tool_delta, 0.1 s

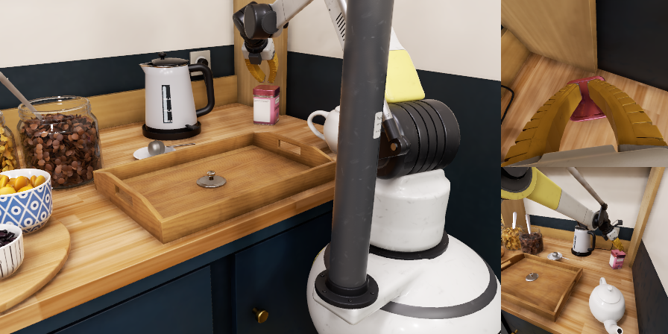R 51 280 1483, 21 75 62, 95 0 -32, 12. Camera 421, 0 37 93, 100 1 0

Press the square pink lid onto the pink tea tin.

R506500463500500500529
